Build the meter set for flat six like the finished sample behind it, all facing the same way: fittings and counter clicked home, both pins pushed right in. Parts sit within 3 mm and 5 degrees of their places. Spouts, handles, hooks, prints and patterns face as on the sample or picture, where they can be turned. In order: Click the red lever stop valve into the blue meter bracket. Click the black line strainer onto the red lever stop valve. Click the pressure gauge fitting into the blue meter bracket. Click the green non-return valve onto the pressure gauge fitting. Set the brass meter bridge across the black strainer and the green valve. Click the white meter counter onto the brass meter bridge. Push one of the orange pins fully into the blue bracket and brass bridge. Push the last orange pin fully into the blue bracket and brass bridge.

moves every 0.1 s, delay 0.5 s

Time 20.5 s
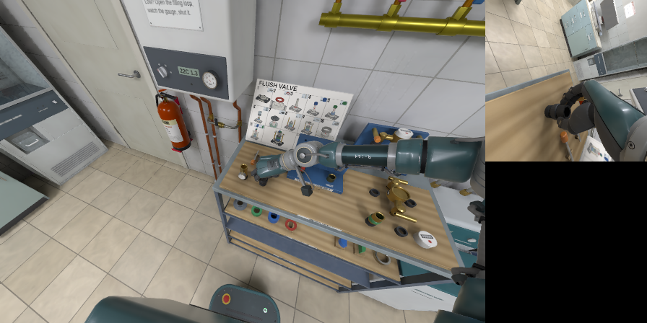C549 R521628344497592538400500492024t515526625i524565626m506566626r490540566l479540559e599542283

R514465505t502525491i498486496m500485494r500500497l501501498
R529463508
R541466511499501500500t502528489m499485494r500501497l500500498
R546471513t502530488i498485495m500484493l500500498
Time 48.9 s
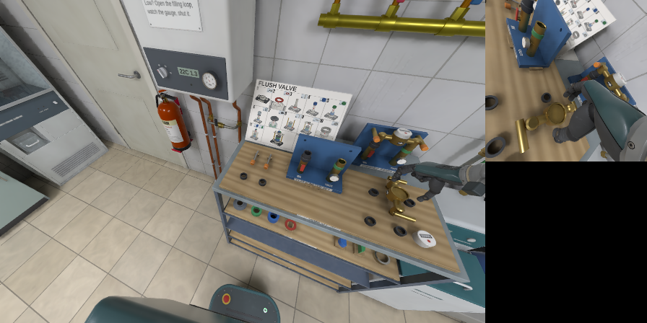C549 R641618325500600500468500595070t515504624i524589625m506589625r490540566l478539559e624549229

R498502499t500505500i500495500m500495500r501500500
Rt500504500i500495500m500495500
Rt500499500i500495500m500495500
Ri500495500m500499500
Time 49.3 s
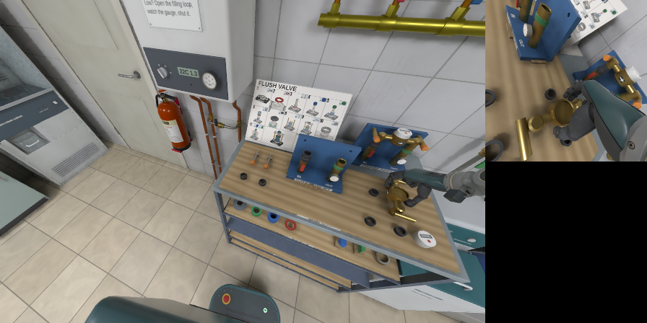C549 R641628325500600500468500595064t515508624i524587625m506587625r490540566l478539559e624551232

Rt500508500i500497500m500496499
Rt501525496i499491498m500490497r500500497l500501498
Rt503539490i498484497m499483495l501500497
Rt503540488i498481496m499481494l501501497
